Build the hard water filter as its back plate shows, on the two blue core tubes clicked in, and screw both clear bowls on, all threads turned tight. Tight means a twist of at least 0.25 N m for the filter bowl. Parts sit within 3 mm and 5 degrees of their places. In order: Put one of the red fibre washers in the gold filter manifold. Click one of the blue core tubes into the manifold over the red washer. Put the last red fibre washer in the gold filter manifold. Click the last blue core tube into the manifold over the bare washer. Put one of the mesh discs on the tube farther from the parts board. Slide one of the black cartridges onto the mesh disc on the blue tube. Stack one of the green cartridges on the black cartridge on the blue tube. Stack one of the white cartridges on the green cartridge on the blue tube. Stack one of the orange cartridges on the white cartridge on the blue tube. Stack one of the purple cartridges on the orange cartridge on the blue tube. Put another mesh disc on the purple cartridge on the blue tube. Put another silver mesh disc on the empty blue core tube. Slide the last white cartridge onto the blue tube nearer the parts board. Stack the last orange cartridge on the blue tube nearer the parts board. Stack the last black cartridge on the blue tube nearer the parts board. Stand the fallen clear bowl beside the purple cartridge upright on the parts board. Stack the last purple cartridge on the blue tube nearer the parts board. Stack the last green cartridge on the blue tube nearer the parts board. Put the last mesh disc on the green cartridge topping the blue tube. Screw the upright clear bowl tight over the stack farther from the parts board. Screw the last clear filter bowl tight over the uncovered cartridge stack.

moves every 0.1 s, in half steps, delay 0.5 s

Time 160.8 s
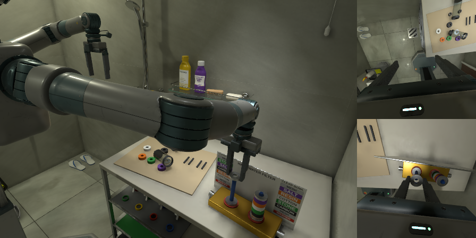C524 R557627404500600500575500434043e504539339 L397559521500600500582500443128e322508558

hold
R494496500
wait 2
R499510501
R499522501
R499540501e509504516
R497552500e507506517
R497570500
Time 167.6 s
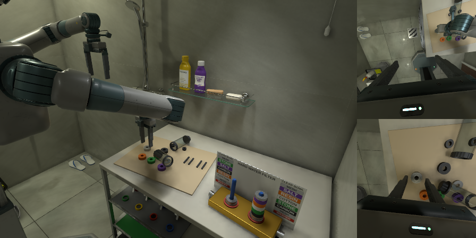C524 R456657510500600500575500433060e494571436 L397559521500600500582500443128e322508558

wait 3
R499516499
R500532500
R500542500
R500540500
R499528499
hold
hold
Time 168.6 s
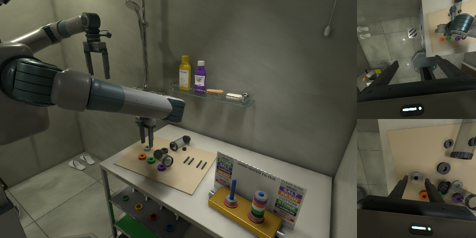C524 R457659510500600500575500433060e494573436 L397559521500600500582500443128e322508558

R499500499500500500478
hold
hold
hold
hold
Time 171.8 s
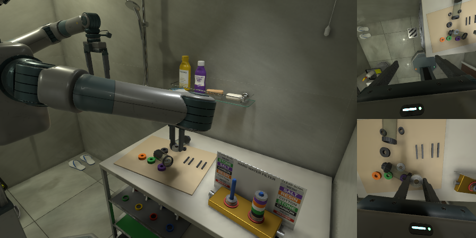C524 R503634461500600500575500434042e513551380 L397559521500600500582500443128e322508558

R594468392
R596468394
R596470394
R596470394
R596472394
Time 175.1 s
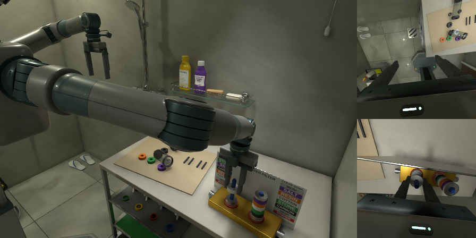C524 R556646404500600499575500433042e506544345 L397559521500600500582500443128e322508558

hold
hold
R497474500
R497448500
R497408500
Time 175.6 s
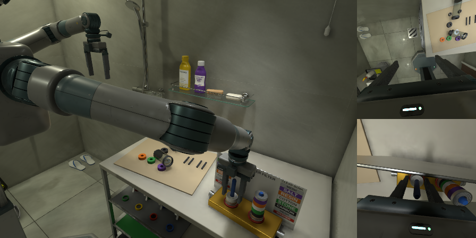C524 R556653404500600500575500433055e506546346 L397559521500600500582500443128e322508558

R496382501
R484368509500502500500
R472368520500504500500
R446388542500506500500
R424416559499510501505
R403454575499512501500
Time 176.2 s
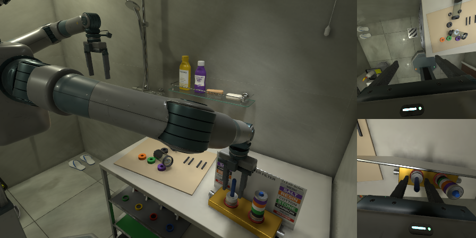C524 R556642404500600500575500433055e505543343 L397559521500600500582500443128e322508558

R394484583499514501500
R388508588501514501500e519506539
R388520588501514501500
R388522588501514501500
R388524588501514501500
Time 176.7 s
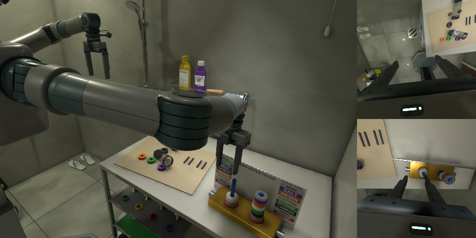C524 R546621413501600500571499430060e504538339 L397559521500600500582500443128e322508558

R388524588500516500500
R388524588500516500500
R388524588500514500500
R387526587501514501500
R387526587501514501500e516534603
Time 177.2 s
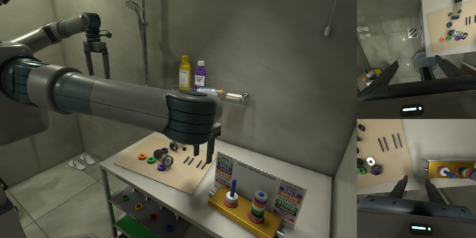C524 R523625431501600500564500423060e508541349 L397559521500600500582500443128e322508558

R386524588501514501500e513534611
R388524588501514501500e508534618
R388524588501516501500
R388524588500516500500
R388524588500514500500
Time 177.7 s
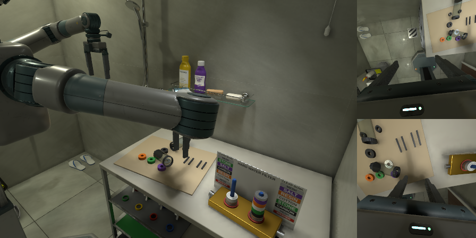C524 R501630449501600500555499416060e512548366 L397559521500600500582500443128e322508558

R388524588500514500500
R388526588501514501500
R391534586501514501500e465546627
R397548580503514500500
R415568567501512499500
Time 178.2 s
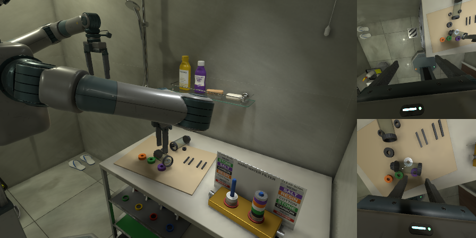C524 R481635466500600499546499411060e513554386 L397559521500600500582500443128e322508558

R436584549
R461582529
R479566513
R491540502
hold
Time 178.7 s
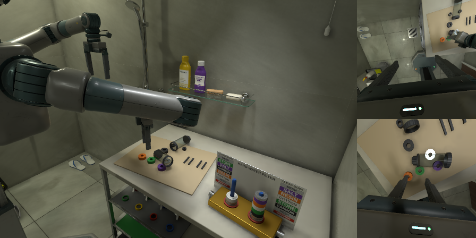C524 R457645485500600500537500407060e505566416 L397559521500600500582500443128e322508558

R497504500
hold
R500498500500502500500
hold
R499498499
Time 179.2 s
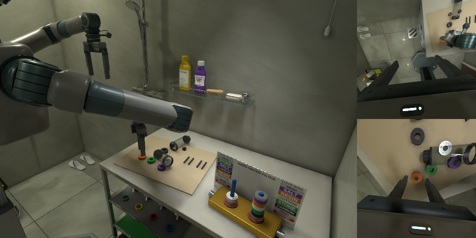C524 R452657488500600500535500406060e501574421 L397559521500600500582500443128e322508558

hold
R499506499
R500524500
R500536500
R500542500e491516502
R499534499
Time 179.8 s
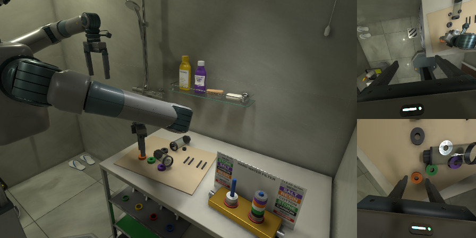C524 R453657489500600500534500406060e501574421 L397559521500600500582500443128e322508558

R499520499
hold
hold
R499500499500500500478
hold
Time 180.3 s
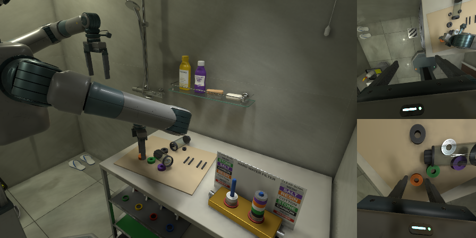C524 R453664489500600500534500406060e499577421 L397559521500600500582500443128e322508558

hold
R499498499500500500493
hold
hold
R499498499500500500504
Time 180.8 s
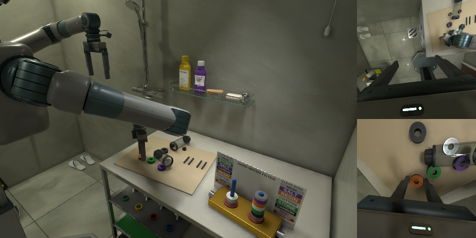C524 R453665489500600500534500406043e499577421 L397559521500600500582500443128e322508558

hold
R501498499
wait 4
R500476497
R503450495
R515418484500496500500
R530398471500494500500
R554398452500492500500e543432443
R572410436500490500500e546430419
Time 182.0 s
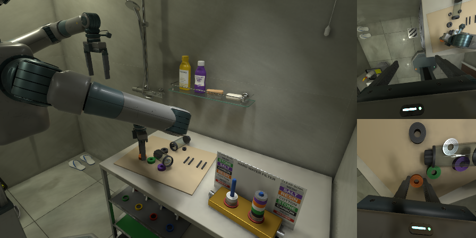C524 R453665489500600499534499406043e499577421 L397559521500600500582500443128e322508558

R590430423500488500500e543436401
R597446417500486500500e537444387
R602456413499486501500e528450384
R602460413499486501500e521450382
R603462411499486499500
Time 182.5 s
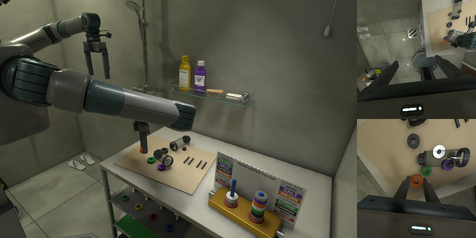C524 R459648484500600500537500407043e506566412 L397560521500600500582500443128e322508558

R603464411499486499500
R603462411499486499500
R603462411500486500500
R603462411500486500500
R603462411500486500500
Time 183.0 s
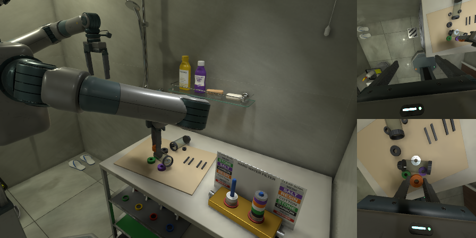C524 R477639469500600500545501411043e512557392 L397559521500600500582500443128e322508558

R602462413499486499500
R602462413499486499500
R602462413499486499500
R602460413499486499500
R603462411499486499500
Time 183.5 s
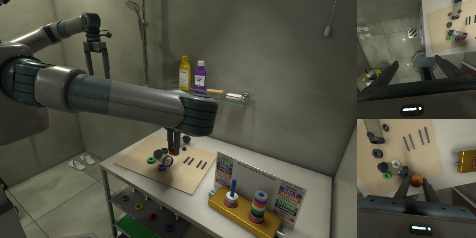C524 R501631449499600500555501417043e511547363 L397559521500600500582500443128e322508558

R603460411500486497500
R604462413501486499500
R602462413501486499500
R602468413499486499500
R600482414499486499500
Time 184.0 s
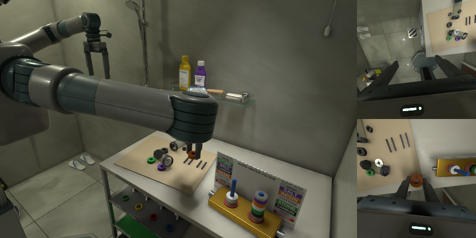C524 R523623431499600500563500423043e507541347 L397559521500600500582500443128e322508558

R585514427499488499500
R566546442499490499500
R541560461
R520556480
R506536492
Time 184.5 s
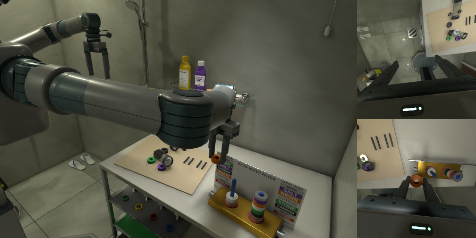C524 R545616413499600500571501429043e504538339 L397559521500600500582500443128e322508558

hold
hold
hold
hold
hold
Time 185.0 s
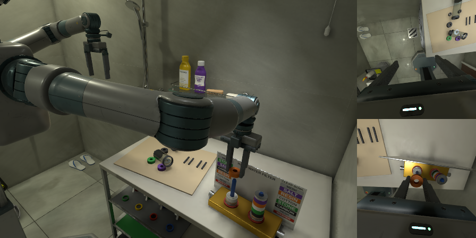C524 R556624404499600500574500433043e504539339 L397559521500600500582500443128e322508558

hold
R496496501
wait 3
R496510501e505496506
R496526501
R497544500
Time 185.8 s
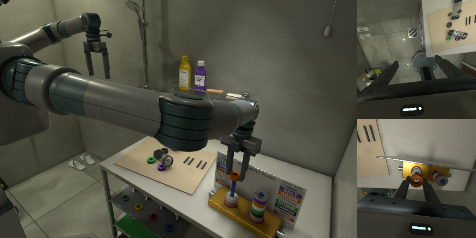C524 R556627404500600500574500433043e504539339 L397559521500600500582500443128e322508558

R497562500
R497580500
R497590500
R496582498
R496564498501500499512
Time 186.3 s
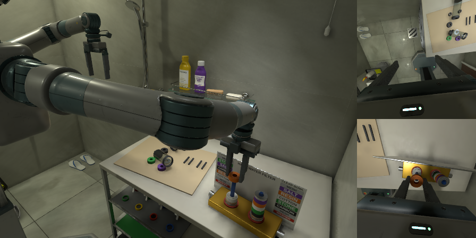C524 R556631404500600500575500433043e504539340 L397559521500600500582500443128e322508558

R496536498
R497516500
hold
hold
hold
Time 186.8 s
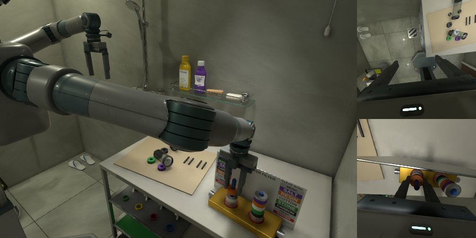C524 R556646404500600499575500433044e506543344 L397559521500600500582500443128e322508558

R497472500
R497444500
R493406501
R487382503
R468372512
R446378521500502500505
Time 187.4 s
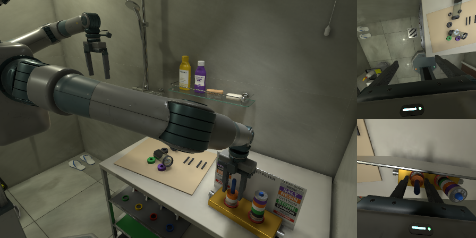C524 R556650404500600500574500433055e506545345 L397559521500600500582500443128e322508558

R417410536
R394444549499504501500
R381476565499504501500
R382496578
R388510591501504501500
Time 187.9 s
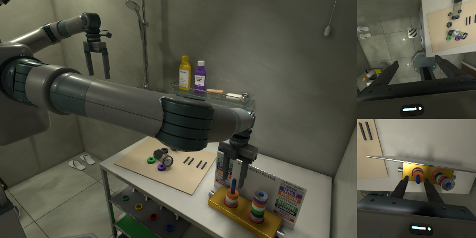C524 R555632405500600500575500433055e504540340 L397559521500600500582500443128e322508558

R395516598501504501500e530516567
R403520605501506501500
R412522612
R419524617500504500500
R423526621500504500500
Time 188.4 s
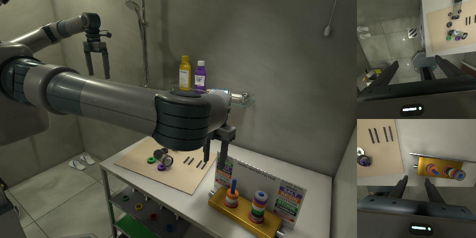C524 R535621416501600500573499431060e503538338 L397559521500600500582500443128e322508558

R429528625500504500500
R432530625501504501500e520534632
R436530626501504501500e513534635
R436530626501504501500e506534636
R436528626500504500500e499534640
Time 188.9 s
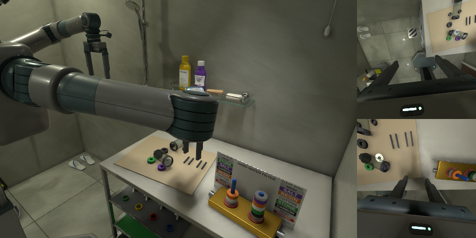C524 R514626440501600500570499429060e511544359 L397559521500600500582500443128e322508558

R436530626501504499500e492532638
R436528626501504499500
R436530626501504499500
R437538622501504499500
R439550615501504499500
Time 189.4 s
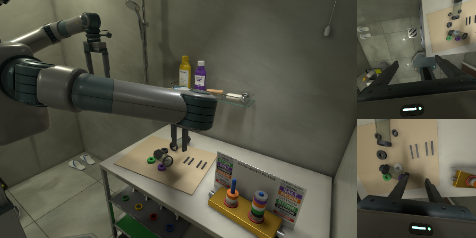C524 R503632463500600500568500427060e513549380 L397559521500600500582500443128e322507558

R450572595
R463586573
R476584542503502500500
R489568521
R495540507e488520513
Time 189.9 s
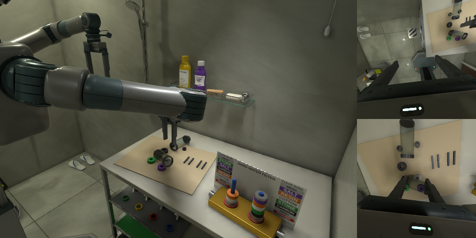C524 R489640492500600499566499425060e508558413 L397559521500600500582500443128e322508558

R499518501
hold
R497500497500500500500
hold
hold
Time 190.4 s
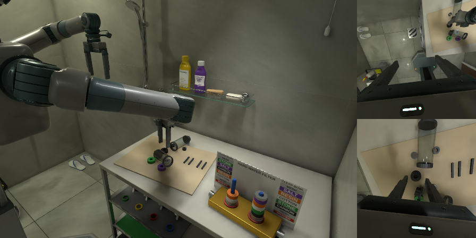C524 R483656504500600500565500424060e502567424 L397560521500600500582500443128e322508558

R499516499
R499532499
R497542500
R499540501
R500528500
R499514499
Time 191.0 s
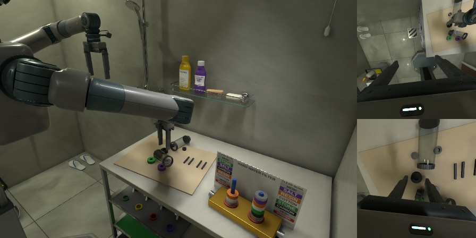C524 R483657504500600500565500424060e502567424 L397559521500600500582500443128e322508558

hold
R499498499500500500478
hold
R499498499
hold
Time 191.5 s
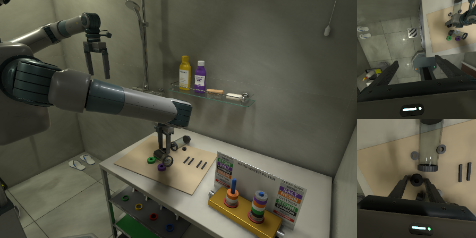C524 R482664504500600500565500424060e500571425 L397560521500600500582500443128e322508558

hold
R499498499501500499497
hold
hold
hold
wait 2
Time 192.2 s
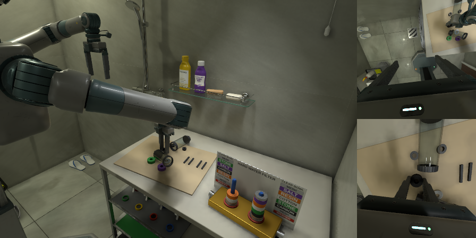C524 R483665504500600500565500424040e500572425 L397559521500600500582500443128e322508558

hold
R500498497
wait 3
R500476497
R502450493
R507414481e524454482
R512394460499498501500e533442462
R523394432e541438437
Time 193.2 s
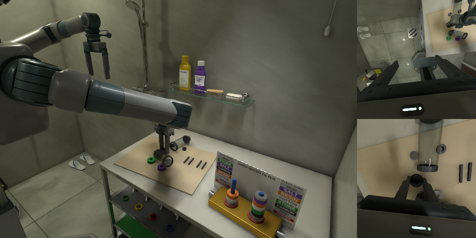C524 R483665504500600500565500424040e500572424 L397559521500600500582500443128e322508558

R531406406499496501500
R539426388
R544442378500496500500
R545452372500496500500
R546456371497496500500
